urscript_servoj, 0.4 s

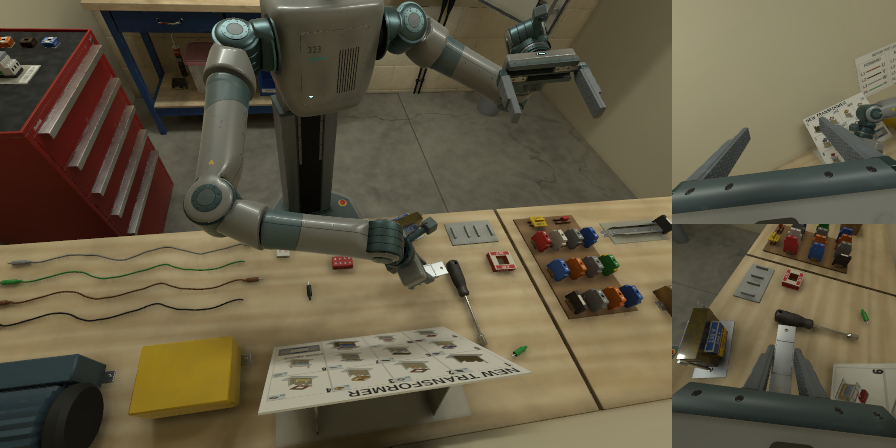R joints 74 24 -78 87 -89 61 -28, 676 46 77, 6 60 -80, 99 -10 0, 36. L joints 44 56 -8 140 -126 63 22, 595 259 445, 88 -46 -7, -47 -86 -22, 128. Torso joints 722. Base. Camera 900 -340 775, -51 27 -82, 38 92 6
servoj([1.2838, 0.4229, -1.3557, 1.5099, -1.5586, 1.0560, -0.4881]) # right
rq_move(184) # right
servoj([0.7705, 0.9819, -0.1437, 2.4438, -2.2028, 1.0937, 0.3864]) # left
rq_move(0) # left
set_torso([0.722])
set_base([0.000, 0.000, 0.0000])

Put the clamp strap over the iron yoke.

servoj([1.3203, 0.5184, -1.3481, 1.8884, -1.5663, 1.0987, -0.2979]) # right
rq_move(210) # right
servoj([0.7714, 0.9815, -0.1447, 2.4424, -2.2029, 1.0942, 0.3860]) # left
set_base([0.000, 0.000, 0.0005])
